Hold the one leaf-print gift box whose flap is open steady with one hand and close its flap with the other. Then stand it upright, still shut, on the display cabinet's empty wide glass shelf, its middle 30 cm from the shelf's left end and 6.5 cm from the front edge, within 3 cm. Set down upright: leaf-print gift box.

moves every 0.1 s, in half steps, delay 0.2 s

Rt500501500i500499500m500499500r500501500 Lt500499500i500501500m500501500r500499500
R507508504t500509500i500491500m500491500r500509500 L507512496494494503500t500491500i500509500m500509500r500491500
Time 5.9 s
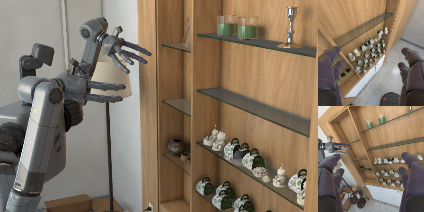C515 R450578617566507575571530436151t522413676i522587676m478587676r478413676e389673538 L475579730581550468460507409151t522588676i522412676m478412676r478588676e395632807

R520520511500502497500t500512500i500488500m500488500r500512500 L521530487485486507500t500488500i500512500m500512500r500488500
R536532518500504494500t500511500i500489500m500489500r500511500 L539546480475478512500t500489500i500511500m500511500r500489500
R551540522500504494500t500508499i500490499m500490499r500510499 L555556475466470515500t500492500i500511500m500511500r500489500
R567544523500504494500t500505500i500489500m500489500r500511500 L569552475461464517500t500495500i500511500m500511500r500489500
R574544522501506493500t500505500i500489500m500489500r500511500 L580540475458462517500t500495500i500511500m500511500r500489500
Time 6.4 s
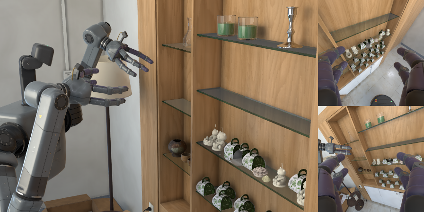C515 R455583620567505574570528434130t522425676i522574676m478574676r478426676e389677540 L481587727581551472472491404130t522575676i522425676m478425676r478575676e392632807

R577546522501506493500t500506500i500488500m500488500r500512500 L586536472458462515500t500494500i500511500m500511500r500489500e548466499
R574550525500506494500t500508500i500489500m500489500r500511500 L589538469458462512500t500493500i500511500m500511500r500489500e562470496
R568552528500506494500t500508500i500489500m500489500r500511500 L587544465458462512500t500492500i500511500m500511500r500489500e571478496
R563554530499506493500t500508500i500488500m500488500r500512500 L583550461458462512500t500492500i500512500m500512500r500488500e585486491
R558560532499506493500t500509500i500488500m500488500r500512500 L577554458458460509500t500491500i500512500m500512500r500488500
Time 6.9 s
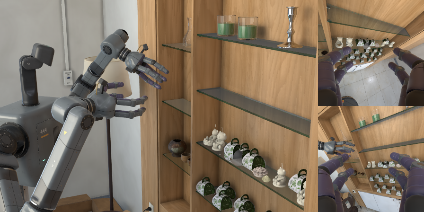C515 R475595627571501571568524431102t522436676i522557676m478557676r478443676e389686546 L503599720582554480510453412104t522565676i522442676m478442676r478558676e400624806

R556564535501504493500t500509500i500488500m500488500r500512500e490542535 L570560457458460509500t500491500i500512500m500512500r500488500
R551566536501504493500t500509500i500488500m500488500r500512500e488542538 L565564457458460509500t500491500i500512500m500512500r500488500
R546566539500506494500t500509500i500488500m500488500r500512500e485538536 L558564458456460508500t500491500i500512500m500512500r500488500
R540568542500506494500t500512500i500488500m500488500r500512500 L549564461458458506500t500489500i500512500m500512500r500488500
R533572543499506493500t500512500i500495500m500495500r500505500 L541564464459458505500t500488500i500505500m500505500r500495500
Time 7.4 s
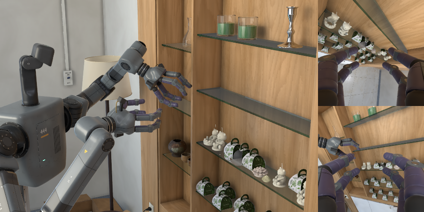C515 R492614638574496567566519428068t522451676i522538676m478538676r478462676e386698557 L525617708582556490545425452069t522550676i522461676m478461676r478539676e429626801

R530572544500508492500t500512500i500495500m500495500r500505500 L534562469458458503500t500488500i500506500m500506500r500494500
R532572542500508492500t500512500 L527558473458460503500t500488500
R537570542499506493500t500502500i500494499m500494499r500506499e486528537 L527552476458460503500t500498499i500506499m500506499r500494499
R546566539499506493500t500504498i500489497m500489497r500511497 L531548477458458500500t500495498i500510497m500510497r500490497
R556564538500506494500t500502499i500498499m500498499r500502499 L541542478458458500500t500497499i500502499m500502499r500498499
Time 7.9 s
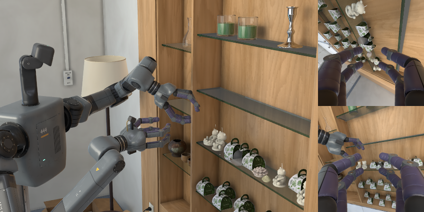C515 R502633649578491562563514424042t522468676i522529676m478529676r478471676e380706566 L534633700582557499557418505043t522533676i522471676m478471676r478529676e445633793

R557562536500506494500t500507499i500496499m500496499r500504499 L549534478458458500500t500493499i500505499m500505499r500495499
R557560536499508493500t500502501i500506502m500506502r500494502 L555526478459458499500t500499501i500495502m500495502r500505502
R557560536500508492500 L554524480460458498500i500500501m500500501r500500501
R556560538500508492500 L551520482459458496500t500501501i500495501m500495501r500505501
R554560536499508493500i500502500m500502500r500498500 L551520485459460493500
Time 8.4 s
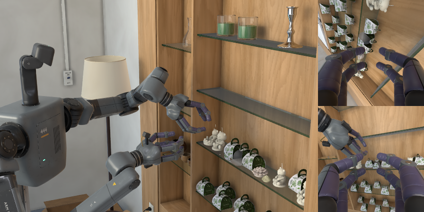C515 R516648659581487558559510420035t522472675i522526675m478526675r478474675e382709573 L546642695581559508547428552035t522529675i522475675m478475675r478525675e457641784

R556558538500508494500 L551518488459460493500
R558558538500508494500 L551516491459458493500
R558558540499508493500 L548514494460458492500
R560556539498508490500 L548514497460458489500e521514467
R560552542498510490500 L547512501460458489500e518496476
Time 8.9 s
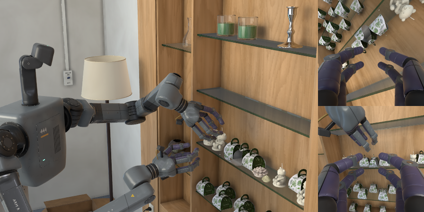C515 R532664669583481552554506416039t522471676i522529676m478529676r478471676e391708577 L560647692579559517515455588039t522529676i522471676m478471676r478529676e467649772

R561550543499510493500 L544510507460458489500e515496479
R557544547499510493500 L540508514462460488500
R556532546498512490500 L538508518463462486500
R547520541499512493500 L534508519469466489500
R533508532499510496500 L527506518476474490500
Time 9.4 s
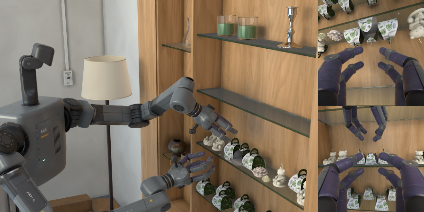C515 R548677681586474544546500411039t522471676i522529676m478529676r478471676e407700583 L572650694577559526475490596039t522529676i522471676m478471676r478529676e472651764

R519500518500506497500 L514502511484484493500
hold
hold
hold
hold
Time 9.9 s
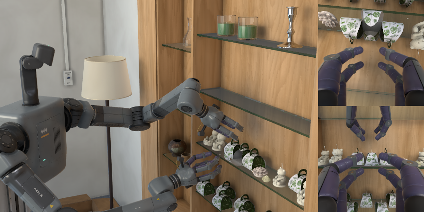C515 R555679687587471539540498409039t522471676i522529676m478529676r478471676e413699595 L577651698575559529459508591039t522529676i522471676m478471676r478529676e473654761

hold
R504500501t500505500i500495500m500495500r500505500 L513508504t500495500i500505500m500505500r500495500
R506500503 L526518508
R510500504t500505500 L535526512503498500500t500495500i500505500m500505500r500495500
R513500504t500505500i500495500m500495500r500505500 L541530515t500495500i500505500m500505500r500495500
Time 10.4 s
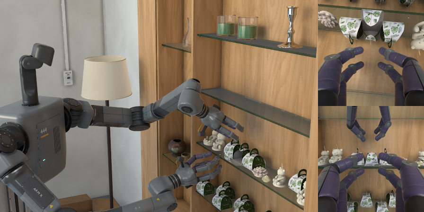C515 R555679686587471539541498409034t522474676i522527676m478527676r478473676e413699595 L579652698575559529459507591035t522527676i522473676m478473676r478527676e473654761

R513500504t500505500i500495500m500495500r500505500 L544528515t500495500i500505500m500505500r500495500
R513500504500498500500t500505500i500495500m500495500r500505500 L543526517t500495500i500505500m500505500r500495500
R511500503t500505500i500495500m500495500r500505500 L533518515t500495500i500505500m500505500r500495500
R511498503t500505500i500495500m500495500r500505500 L521512512t500495500i500505500m500505500r500495500
R510500504t500505500i500495500m500495500r500505500 L511504506t500495500i500505500m500505500r500495500
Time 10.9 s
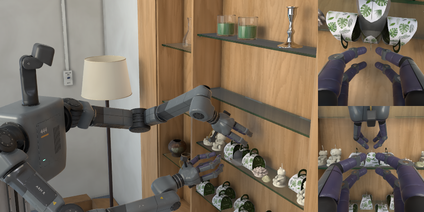C515 R558679688587471540541498409019t522481676i522520676m478520676r478480676e417696596 L590660703575559531458506591020t522519676i522480676m478480676r478520676e474655758

R510498504t500505500i500495500m500495500r500505500 Lt500495500i500505500m500505500r500495500
R510500504t500505500i500495500m500495500r500505500 Lt500495500i500505500m500505500r500495500
R511502503t500505500i500495500m500495500r500505500 Lt500495500i500505500m500505500r500495500
R511500503t500505500i500495500m500495500r500505500 Lt500495500i500505500m500505500r500495500
R509500503t500504500i500495500m500495500r500505500 Lt500495500i500505500m500505500r500495500
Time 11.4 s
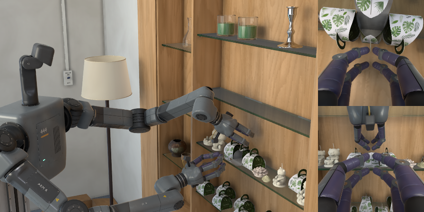C515 R561679689587471540541498409004t522489676i522513676m478513676r478487676e420693597 L592661704575558530458506591004t522511676i522487676m478487676r478513676e474656758

R503498500500498500500i500495500m500495500r500505500 Lt500499500i500501500m500501500r500499500
Rt500503499i500495498m500495498r500505498 L497500500t500497498i500506497m500505497r500495497
Rt500504498i500494497m500495497r500505497 Lt500493496i500512494m500511495r500489495
Rt500505498i500494497m500495497r500505497 Lt500490495i500515493m500514493r500486493
R500500500m500495498r500505498
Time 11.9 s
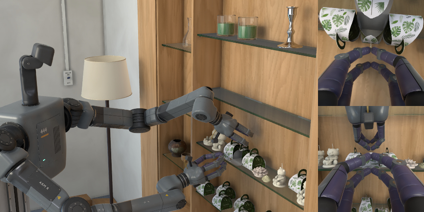C515 R563679689586471541542498409000t522493676i522509676m478508676r478492676e422691597 L592661704575558530459506591000t522508676i522491676m478492675r478508675e474656758

R501500501 Lm500513494r500487494
R511492506
R520484508500502500500t500503498i500495498
R523474511
R524472512m500496498r500504498
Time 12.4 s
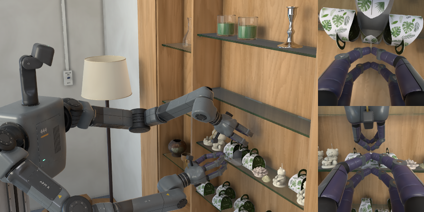C515 R565678690586471541542497409000t522493676i522509676m478508676r478492676e423691598 L592661704575558530458506591000t522507675i522492675m478493675r478507675e474656758

R524470512t500503499
R527474512i500496498
R530480512
R530484512
R523492511
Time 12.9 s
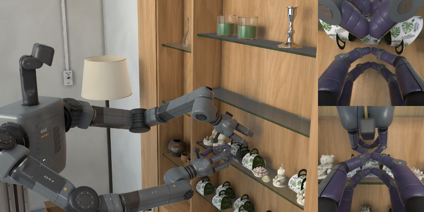C515 R572671693587470540541498409000t522493676i522509676m478508675r478492675e428684603 L592661704575558530458506591000t522507675i522492675m478493675r478507675e474656758

R517498508
R513500507
R511498503
hold
hold
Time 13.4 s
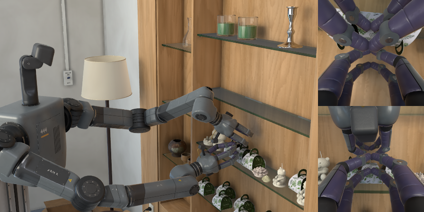C515 R577670696587471540541497409000t522493676i522509676m478508675r478492675e433677609 L592661704575558530458506591000t522507675i522492675m478493675r478507675e474656758

R500500500t500502498
Ri500496498m500497498r500503498
Rt500502499r500503499
R496500499m500497499 L499498499
R482508490i500497499r500503499 L494488497
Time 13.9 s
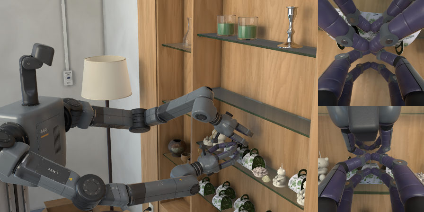C515 R578670696587471540541498409000t522492675i522508675m478508675r478492675e433676610 L592661704575558530458506591000t522507675i522492675m478493675r478507675e474656758

R463518481499500499500 L486478492497500500500
R445528474 L469468483
R432534470 L452460475
R429540467 L435454470
R432542467 L426450467
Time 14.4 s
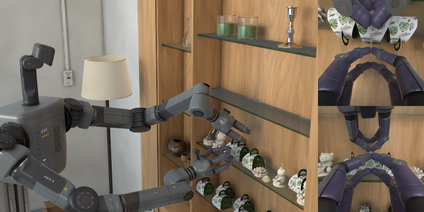C515 R569675692587471540541497409000t522493676i522509676m478508675r478492675e428685603 L588656702575559530459507591000t522507675i522492675m478493675r478507675e474655759

R437540472 L426444467e507480496
R446538475 L432436470e510460498
R460530481 L440426475e511444500
R473522488 L452416481e513436496
R486510494 L467406490e513432490
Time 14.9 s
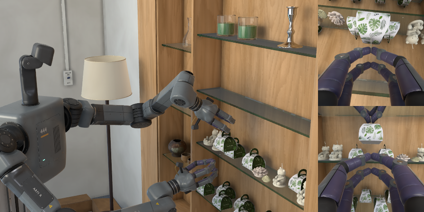C515 R552686683587471540541497409000t522493676i522509676m478508675r478492675e412699590 L567638693576558530459508591000t522507675i522492675m478493675r478507675e475646759

R496504499 L480402497e510426490
L492400503e507426487
Re503496497 L496400504e501422490
L497400506e497420492
L497398506e494420489
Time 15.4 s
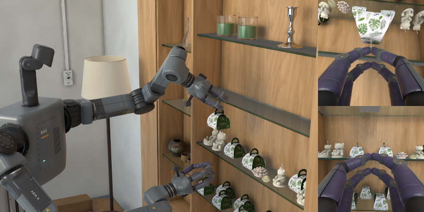C515 R550688683587471540541497409000t522493676i522509676m478508675r478492675e410701589 L562615692575559530458507591000t522507675i522492675m478493675r478507675e477631757

L504402510e494432483
R499498499 L519406515e493436482
L546434525e493450487
L570466537e497476492
L585500542e503500494
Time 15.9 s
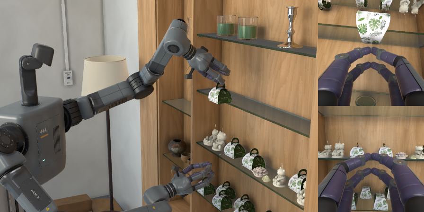C515 R549687683587470540541497409000t522493676i522509676m478508675r478492675e411700589 L565589694575559530458507591000t522507675i522492675m478493675r478507675e476611754

L587522540500500497500e506506494
L577530536
Rt500502499 L561524529
L543520519
L526518511
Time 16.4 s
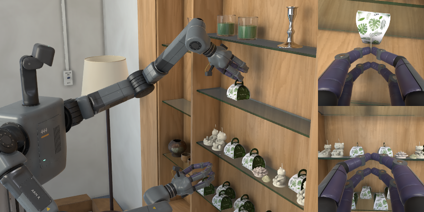C515 R550688683587471540541497409000t522493676i522509676m478508675r478492675e411700589 L586591705575559530458507590000t522507675i522492675m478493675r478507675e476609751

L514518506
L507516504
L503510503
hold
hold
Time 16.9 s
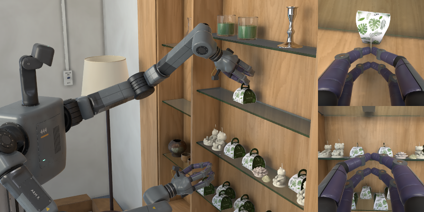C515 R550687683587471540541497409000t522492675i522509676m478508675r478492675e411700589 L592595708575559530458508590000t522507675i522492675m478493675r478507675e477611752

hold
hold
R497500497t500498499i500500499m500499499r500500499 Lt500495498i500507497m500507497r500493497
R493502496t500485501i500514501m500513501r500487501 Lt500499500i500501500m500501500r500499500
R490502496t500475501i500528501m500527501r500473501 Lt500502500i500499500m500499500r500501500
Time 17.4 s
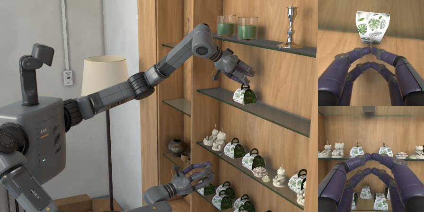C515 R550687683587471540541497409000t522492675i522509676m478508675r478492675e411700589 L592595708575559530458508590000t522507675i522492675m478493675r478507675e477611752

R487502496t500472501i500531501m500531501r500470501 Lt500503500i500497500m500497500r500503500
R486504494t500480500m500522500 Lt500504499i500496499m500496499r500504499
R484506493t500490499i500510499 L499500499t500508500i500492500m500492500r500508500
R483504492m500503499 L489494494t500516501i500484501m500484501r500516501
R483504492 L473484488t500522501i500478501m500477501r500523501
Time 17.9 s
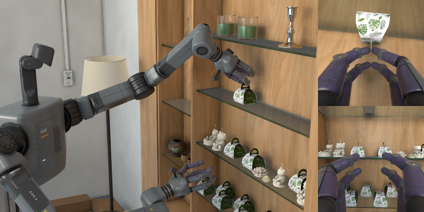C515 R546688681587471540541497409061t522460676i522540676m478540676r478461676e407702586 L592595708575559530458508590007t522513675i522487675m478488675r478512675e477611752

R483502492i500499500 L455474478t500522500i500478500m500477500r500523500
R483502492t500501500 L439466471501498501500m500484500r500516500
R484502493r500501499 L427460465
R487502493r500501500 L423456461
R490502493 L425458463
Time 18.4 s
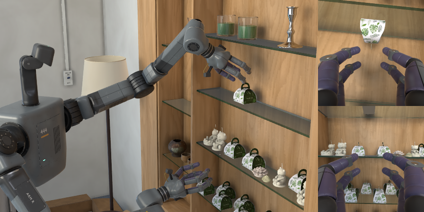C515 R542689679587471540541497409061t522460676i522540676m478540676r478460676e403704584 L579588701575559531458507590059t522539676i522461676m478461676r478539676e476608752

R490502496 L433464468e491468494
R493502499 L450474476e489468500
R496502499 L464482485e492480500
R497500500 L483492492e497490497
hold
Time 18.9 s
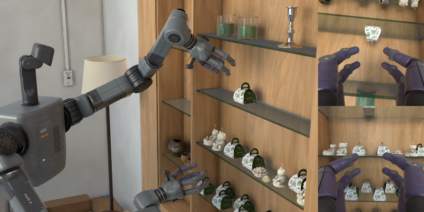C515 R540690678587471540541497409061t522460676i522540676m478540676r478461676e402704583 L564580694575558531457507590060t522540676i522460676m478461676r478539676e474603751

L503500500
hold
hold
hold
hold
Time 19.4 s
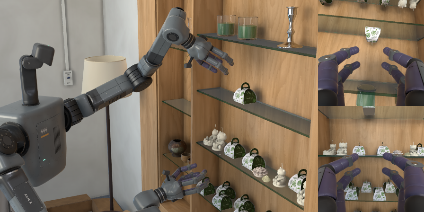C515 R540690678587471540541497409061t522460676i522540676m478540676r478461676e401704583 L563579693575559531457507590060t522540676i522460676m478461676r478539676e474601751

hold
hold
hold
hold
hold
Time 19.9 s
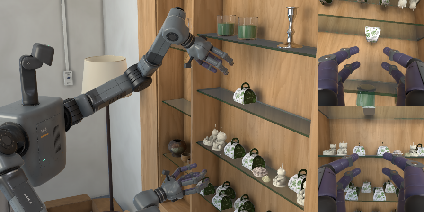C515 R540690678587471540541497409061t522460676i522540676m478540676r478461676e401704583 L562579693575559531457507590060t522540676i522460676m478461676r478539676e474601751

hold
hold
hold
hold
hold
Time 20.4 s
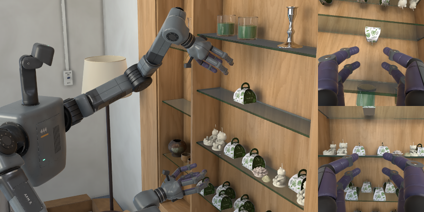C515 R539690678587471540541497409061t522460676i522540676m478540676r478461676e401704583 L562579693575559531457507590060t522540676i522460676m478461676r478539676e474601751

done
